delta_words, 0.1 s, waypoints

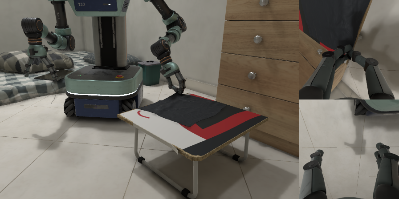R -543 262 1091, 0 100 0, 99 0 -11, 126, tips 0 -75 146, 12 74 147, -12 74 147. L 151 329 1049, 43 84 -33, -68 54 49, 0, tips 0 5 146, 12 -2 147, -12 -1 146. Camera 559, 0 34 94, 100 0 0

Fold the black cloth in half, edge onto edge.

R up 1 tipaway 0 L right 41 up 24 near 33 tipaway 9 cw 2 tipleft 7t500474484i500521488m500519489
